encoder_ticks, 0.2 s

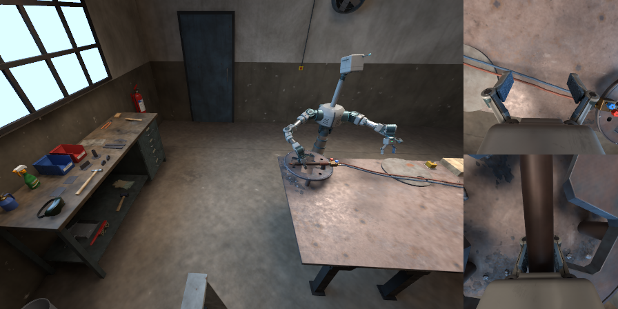R joints 63 47 -60 72 -87 77 -83, 587 -291 91, 8 45 -89, 98 12 15, 11. L joints 86 45 -55 86 -118 103 45, 626 332 351, 41 11 -91, 25 -97 0, 96. Torso joints 336. Base. Camera 2122 -824 1333, -80 -11 -60, -13 99 0
2764,2586,1363,2865,1058,2924,1107,11,3031,2556,1418,3028,706,3215,2564,96,336,0,0,2048

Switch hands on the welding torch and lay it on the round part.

2761,2590,1370,2863,1074,2924,1104,0,3031,2556,1418,3028,706,3215,2564,96,336,0,0,2048
